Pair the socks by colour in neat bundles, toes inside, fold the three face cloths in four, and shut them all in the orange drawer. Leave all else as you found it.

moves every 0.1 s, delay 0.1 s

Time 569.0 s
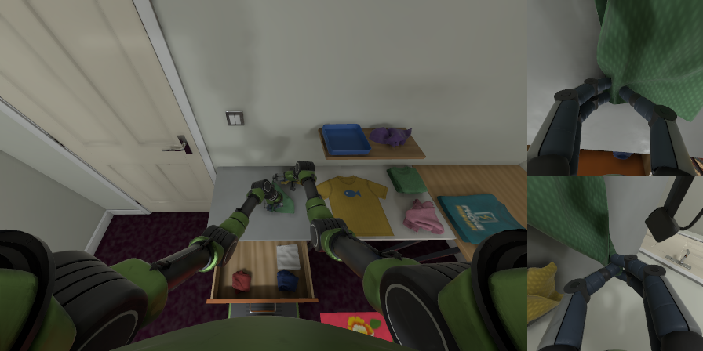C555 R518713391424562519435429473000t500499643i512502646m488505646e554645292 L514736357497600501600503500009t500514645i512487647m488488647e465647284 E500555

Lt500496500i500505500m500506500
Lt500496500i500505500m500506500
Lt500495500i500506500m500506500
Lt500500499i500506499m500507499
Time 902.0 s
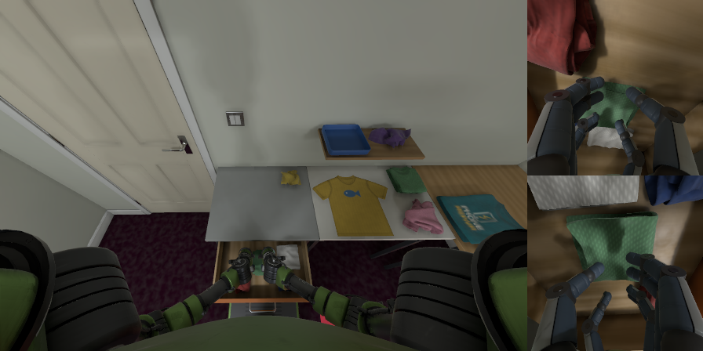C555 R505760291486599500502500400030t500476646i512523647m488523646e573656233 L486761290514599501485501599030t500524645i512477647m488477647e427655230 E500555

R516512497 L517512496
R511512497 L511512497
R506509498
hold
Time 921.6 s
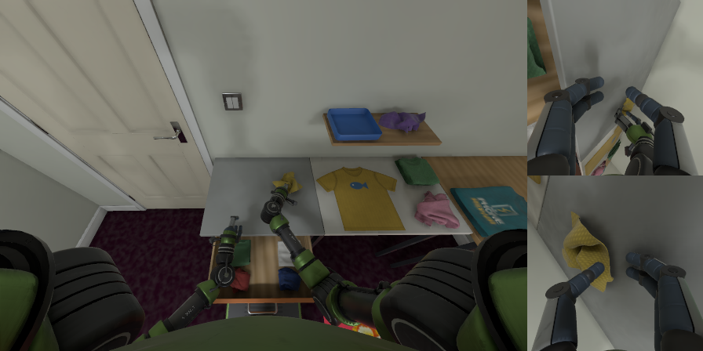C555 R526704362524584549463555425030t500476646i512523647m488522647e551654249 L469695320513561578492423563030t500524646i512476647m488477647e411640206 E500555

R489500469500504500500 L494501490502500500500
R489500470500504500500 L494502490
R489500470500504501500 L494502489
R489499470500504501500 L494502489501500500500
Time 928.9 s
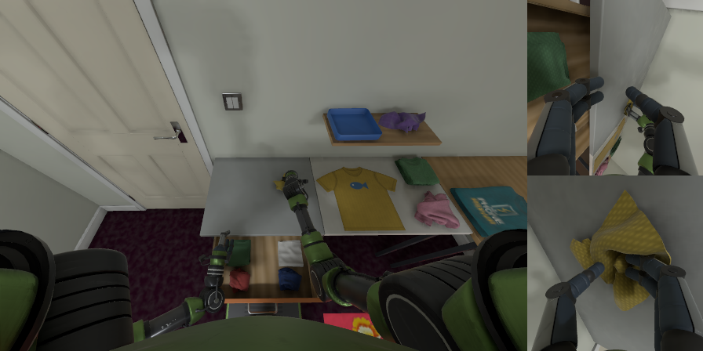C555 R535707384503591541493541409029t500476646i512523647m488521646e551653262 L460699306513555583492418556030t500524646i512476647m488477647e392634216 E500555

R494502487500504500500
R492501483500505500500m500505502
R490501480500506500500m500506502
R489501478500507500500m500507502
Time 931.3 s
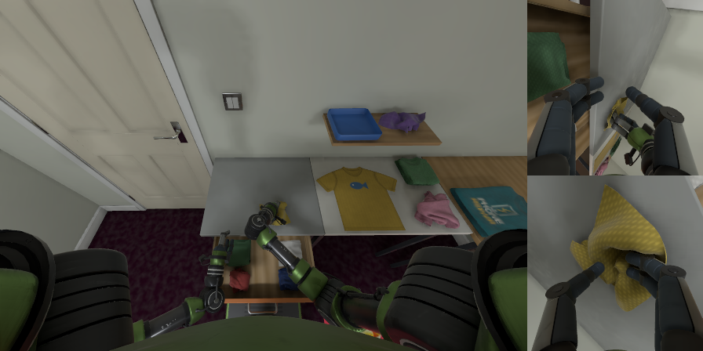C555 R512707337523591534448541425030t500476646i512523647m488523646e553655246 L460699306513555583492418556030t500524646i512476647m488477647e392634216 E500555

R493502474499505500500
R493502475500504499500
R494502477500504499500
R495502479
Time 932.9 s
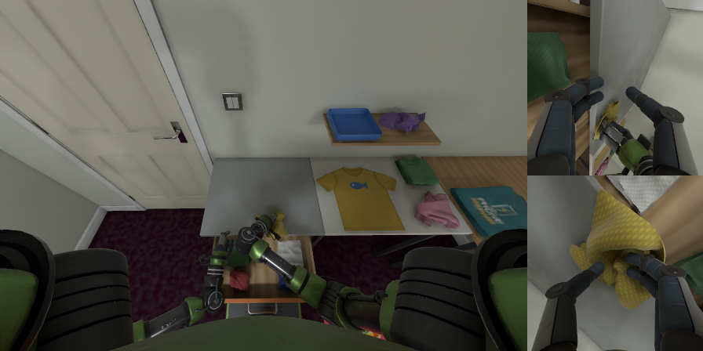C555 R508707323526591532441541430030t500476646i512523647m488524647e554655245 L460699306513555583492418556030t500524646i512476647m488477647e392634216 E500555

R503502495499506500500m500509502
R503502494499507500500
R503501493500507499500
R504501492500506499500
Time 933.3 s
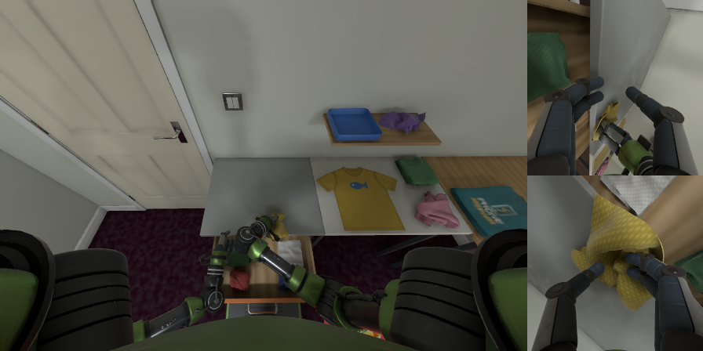C555 R509707322528591530436541435030t500476646i512523647m488524647e553655246 L460699306513555583492418556030t500524646i512476647m488477647e393634216 E500555

R504501491500505499500
R504501491500504500500m500507502
R504501491499503500500
R504502492m500505502
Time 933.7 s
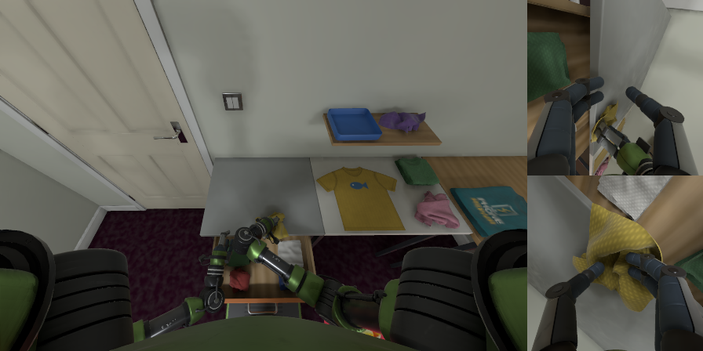C555 R510706319530591528433541439031t500476646i512523647m488526647e553655245 L460699306513555583492418556030t500524646i512476647m488477647e392634216 E500555

R503502493m500505501
R503501495m500504501
R502501496
hold
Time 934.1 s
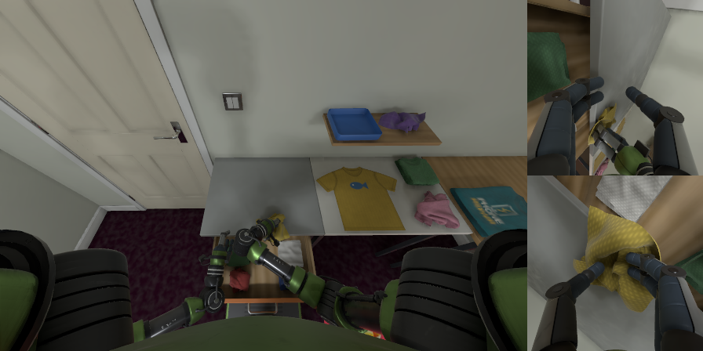C555 R510707318530591527432541439031t500476646i512523647m488525647e554655245 L460699306513555583492418556030t500524646i512476647m488477647e392634216 E500555

Rm500504501
hold
Rm500503500
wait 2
R501501499500501500500m500502501
R501501498m500502501
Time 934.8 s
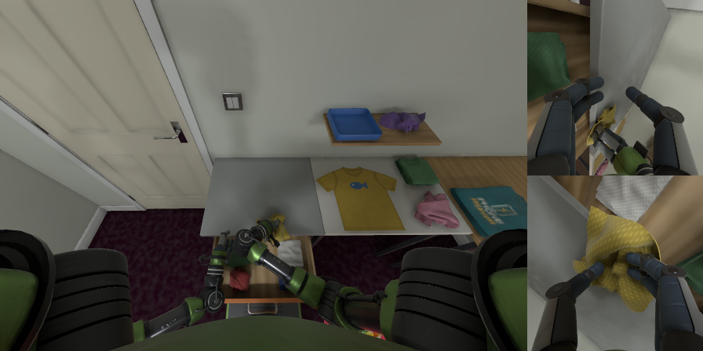C555 R510707317530591527432541439031t500476646i512523647m488525647e554655245 L460699306513555583492418556030t500524646i512476647m488477647e392634216 E500555

R502501497500502500500
R502501496500502500500
R502501495500502500500m500502500
R502501495500502500500
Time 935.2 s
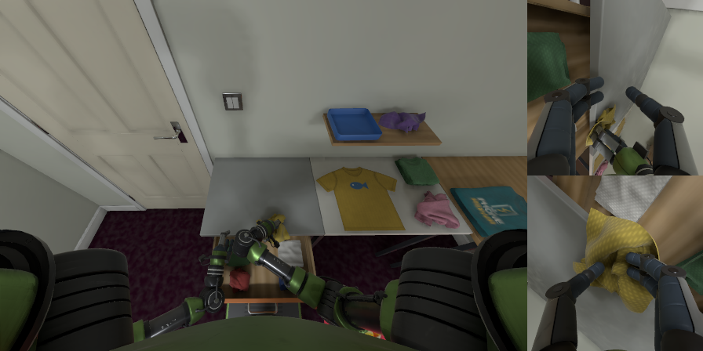C555 R511707316531591527431541441030t500476646i512523647m488523647e554655245 L460699306513555583492418556030t500524646i512476647m488477647e392634216 E500555

R501501495
hold
hold
hold
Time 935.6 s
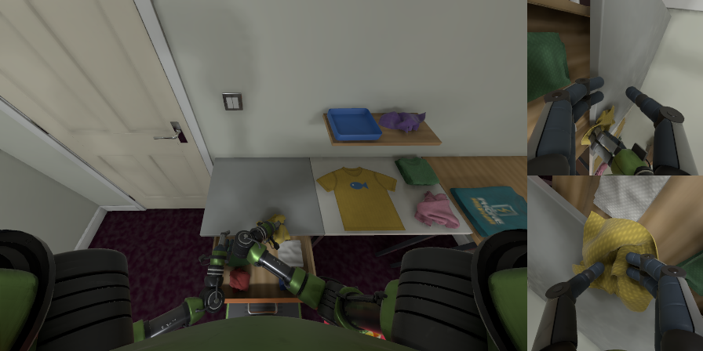C555 R511707315531591526430541441030t500476646i512523647m488523646e554655245 L460699306513555583492418556030t500524646i512476647m488477647e392634216 E500555

R501500500m500502501
hold
R501499500
R501495499
R500490499m500502501
R500482497501499499500
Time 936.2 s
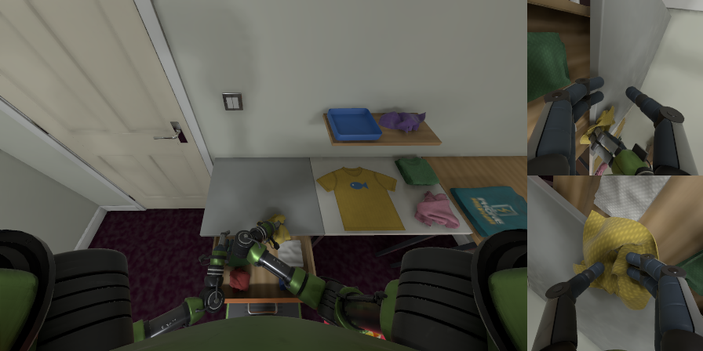C555 R511706315531591526430541441031t500476646i512523647m488524647e554655245 L460699306513555583492418556030t500524646i512476647m488477647e392634216 E500555

R500475495502498499500m500499500
R501470491504494499500
R503470488506490499500m500498499
R506476487507486499500
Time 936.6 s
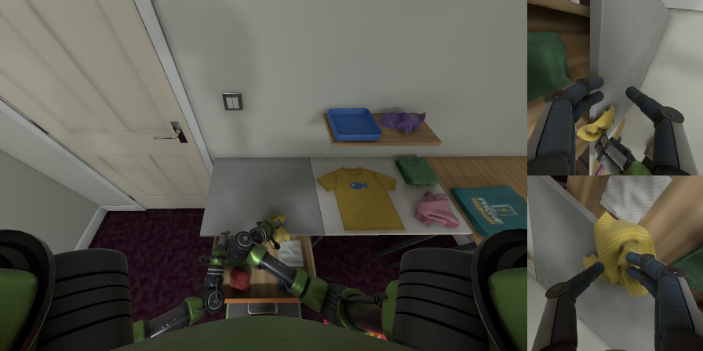C555 R511698313531590530433543440031t500476646i512523647m488524647e556655244 L460699306513555583492418556030t500524646i512476647m488477647e393634216 E500555

R509484487508483500500
R512492487508482501500
R513497487509481501500
R513499487509481502500
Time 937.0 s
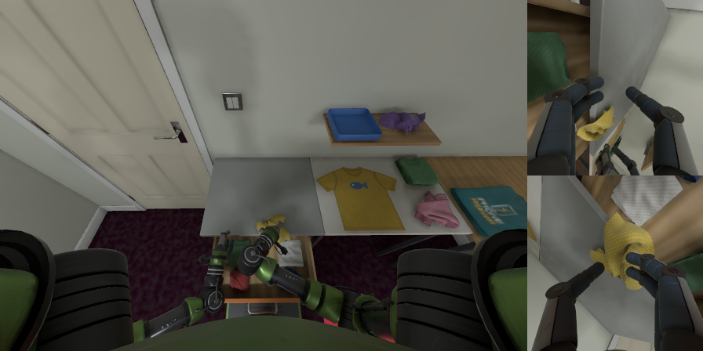C555 R513693310524587542444548432030t500476646i512523647m488523646e566654239 L460699306513555583492418556030t500524646i512476647m488477647e392634216 E500555

R513500487509481502500
R513500488509481502500
R513500488508481502500
R513500488508480502500
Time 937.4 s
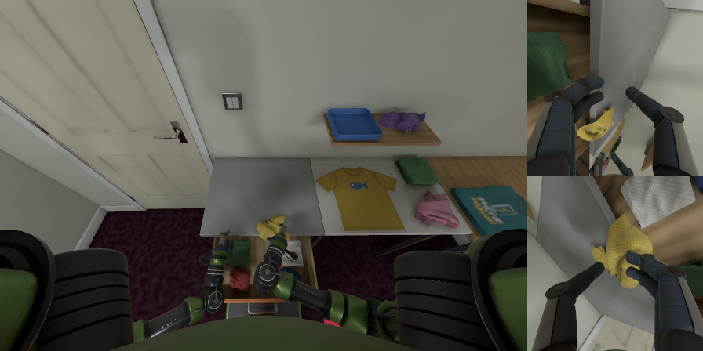C555 R517693305511582556460555427030t500476646i512523647m488523646e586649234 L460699306513555583492418556030t500524646i512476647m488477647e392634216 E500555

R514502488509480502500
R513506489510482500500
R513510490511483497500
R512516491512485494500
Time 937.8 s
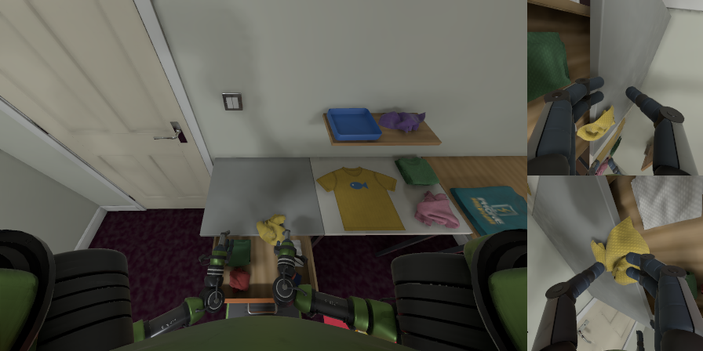C555 R520694303499576564474562426030t500476646i512523647m488523646e597644234 L460699306513555583492418556030t500524646i512476647m488477647e392634216 E500555

R511519492513486492500
R510521493513487491500
R509520494512488491500
R508517495510491493500
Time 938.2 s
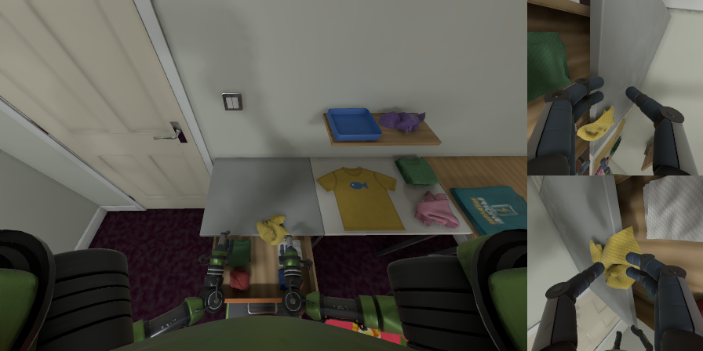C555 R524700300494567574491574433030t500476646i512523647m488523646e604641239 L460699306513555583492418556030t500524646i512476647m488477647e392634216 E500555

R506513496507494495500
R504507497504496497500
hold
R501501499
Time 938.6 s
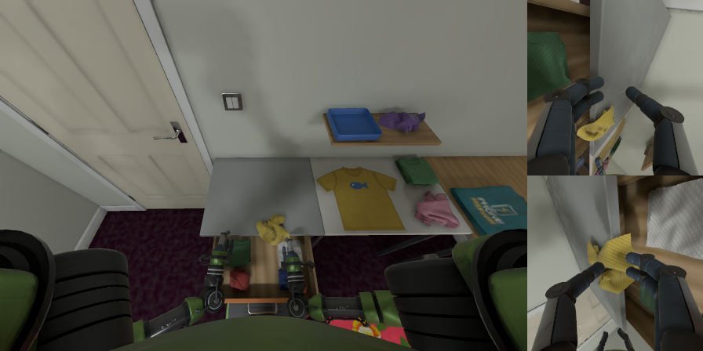C555 R526704299492561579500579439030t500476646i512523647m488523646e605640245 L460699306513555583492418556030t500524646i512476647m488477647e392634216 E500555

hold
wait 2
R500502500t500492500i500508500m500509500
R501505501501499501500t500483500i500516500m500517500
R501509501502497502500t500481500i500519500m500519500
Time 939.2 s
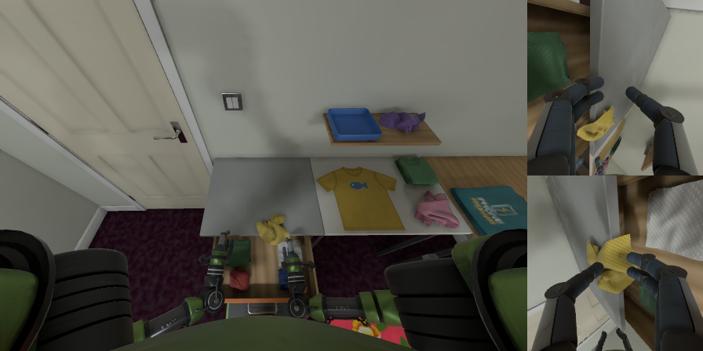C555 R526704299492561579501579439042t500470646i512529647m488529647e604640245 L460699306513555583492418556030t500524646i512476647m488477647e392634216 E500555

R502512502503496503500
R502514504504496503500
R502516506504497502500
R501516508505498501500
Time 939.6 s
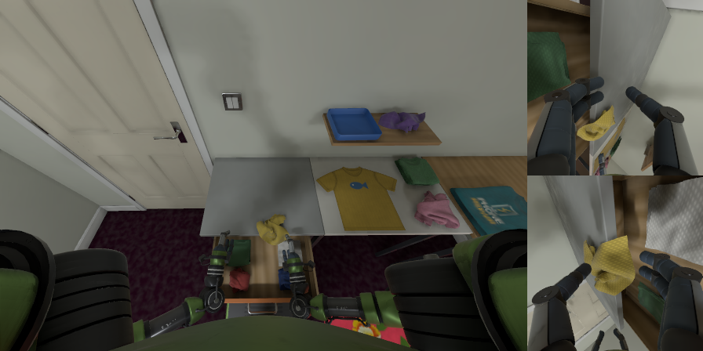C555 R526708300487558580501581442068t500457646i512542647m488542647e604640244 L460699306513555583492418556030t500524646i512476647m488477647e392634216 E500555

R501515509505499501500
R500512511505499501500
R501510513505500500500
R500507514505500500500
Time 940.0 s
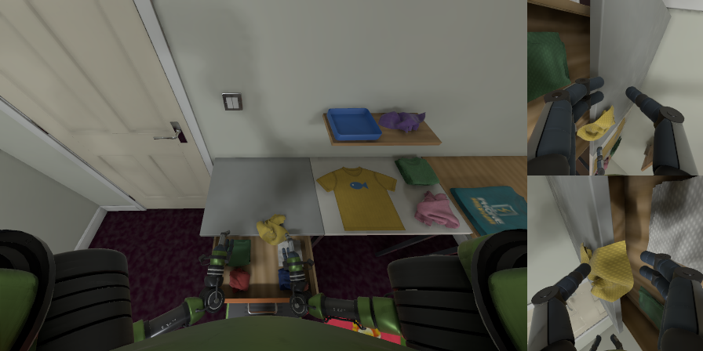C555 R526713304485553584501585447069t500456646i512543647m488542646e599643236 L460699306513555583492418556030t500524646i512476647m488477647e392634216 E500555

R500506516505500500500
R500503517504500500500
R500502517503500500500
R500500517502500500500
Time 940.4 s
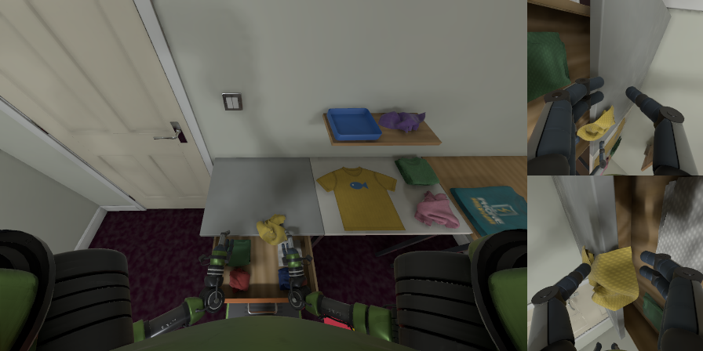C555 R526714309485549586500587451069t500456646i512543647m488542646e595644230 L460699306513555583492418556030t500524646i512476647m488477647e392634216 E500555

R500499517
R501497515501500500500
R501494512
R501491506501500500500
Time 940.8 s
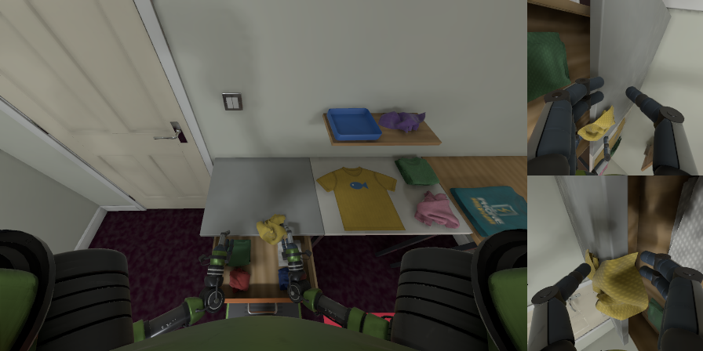C555 R526714314486547587501588452069t500456646i512543647m488543646e589645223 L460699306513555583492418556030t500524646i512476647m488477647e392634216 E500555

R500488499
R500486495
R500485493
R501484493
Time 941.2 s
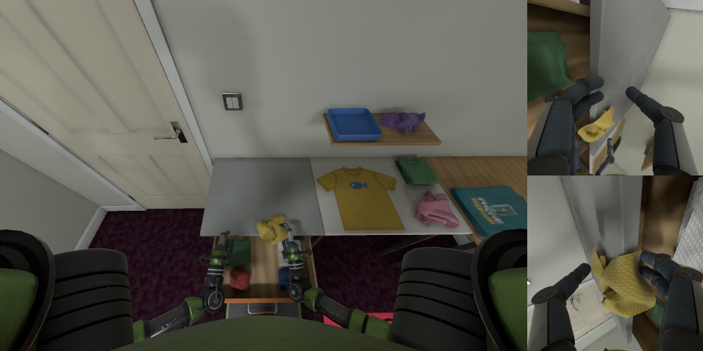C555 R526709314486547587501588453069t500456646i512543647m488543646e591644222 L460699306513555583492418556030t500524646i512476647m488477647e392634216 E500555

R500485494
R500487496
R500490497
hold
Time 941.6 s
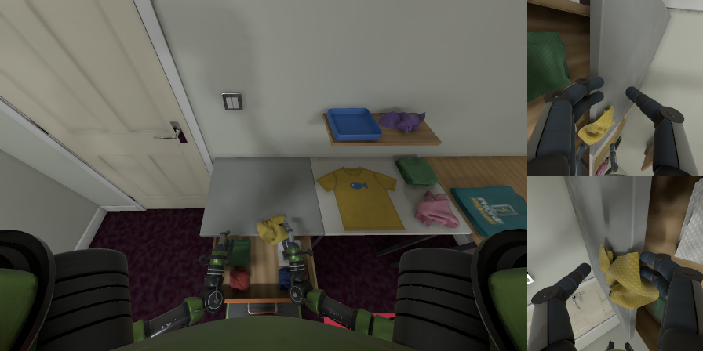C555 R526705312486547587501588453069t500456646i512543647m488543646e595642222 L460699306513555583492418556030t500524646i512476647m488477647e392634216 E500555

hold
R500499500
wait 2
R500501500500499500500
R500503499500498501500
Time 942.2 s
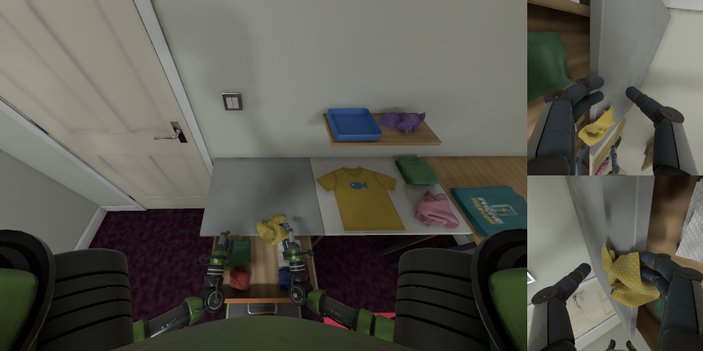C555 R526704312486547587501588453069t500456646i512543647m488543646e595642223 L460699306513555583492418556030t500524646i512476647m488477647e392634216 E500555

R501506499500497501500
R500509498501496502500
R499511499501495502500
R498511500500494503500
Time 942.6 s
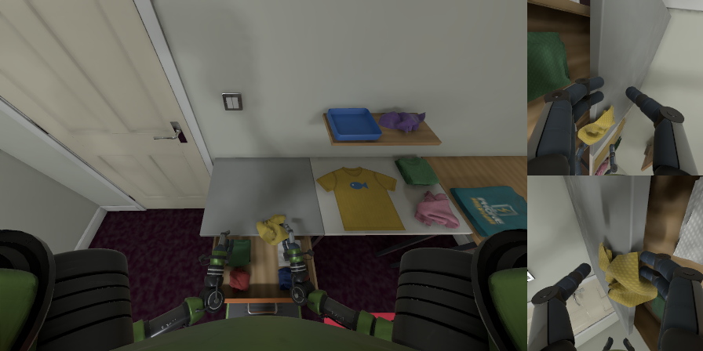C555 R526707312481546587501589454069t500456646i512543647m488543646e594642220 L460699306513555583492418556030t500524646i512476647m488477647e392634216 E500555

R497510502500493504500
R496509504500492504500
R495505506500491505500
R496503507499491505500
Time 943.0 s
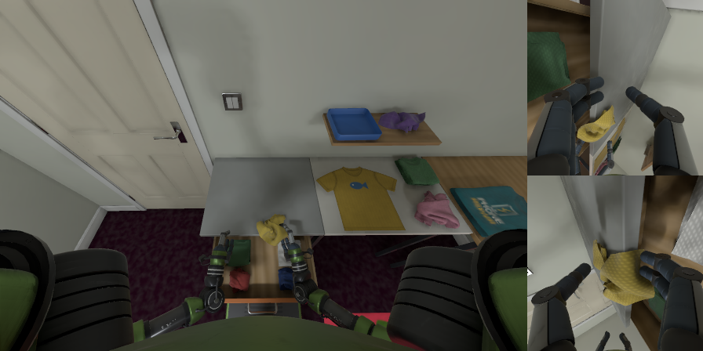C555 R525709313472544585501589454069t500456646i512543647m488543646e588643214 L460699306512555583492418556030t500524646i512476647m488477647e392634216 E500555

R497499505
R498495503
R498491501
R500488501500499500500
